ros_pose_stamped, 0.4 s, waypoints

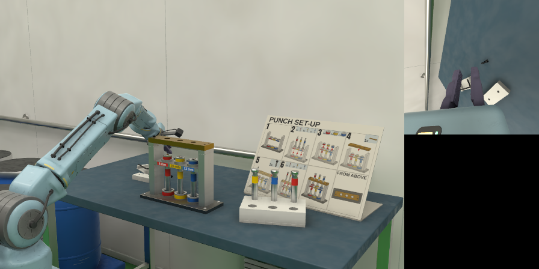R 830 194 120, 73 -1 -69, -56 -58 -59, 18. Base. Camera -463 -901 497, 80 58 -18, 59 -81 0
pose: {position: {x: 0.8303, y: 0.1944, z: 0.1199}, orientation: {x: -0.816, y: 0.422, z: -0.354, w: 0.175}}
gripper: {position: 0.0185}
base: {forward: 0.0000, left: 0.0000, turn_left: 0.000}

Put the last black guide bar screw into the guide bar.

pose: {position: {x: 0.8417, y: 0.1988, z: 0.0613}, orientation: {x: -0.885, y: 0.099, z: -0.453, w: 0.045}}
gripper: {position: 0.0367}
base: {forward: 0.0001, left: 0.0000, turn_left: 0.000}
